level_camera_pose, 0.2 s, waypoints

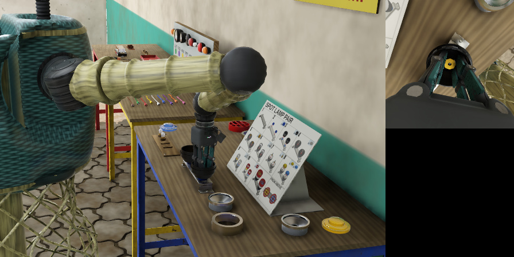R 57 675 1646, 0 100 1, -83 1 -56, 23. Base. Camera 751, 1 31 95, 100 -3 0
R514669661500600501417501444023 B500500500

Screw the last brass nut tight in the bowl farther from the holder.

R515669662500600501415501448018
